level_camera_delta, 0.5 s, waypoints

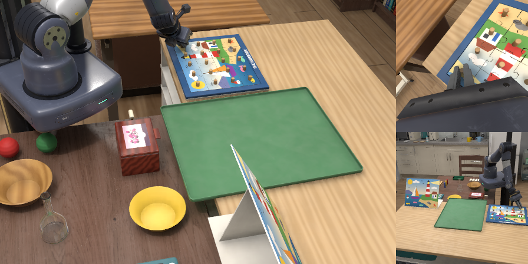R -24 977 1584, 27 77 57, 90 1 -43, 10. Base. Camera 1011, 2 66 75, 100 -3 0

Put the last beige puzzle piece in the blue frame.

R500503500499500500520 B500500500
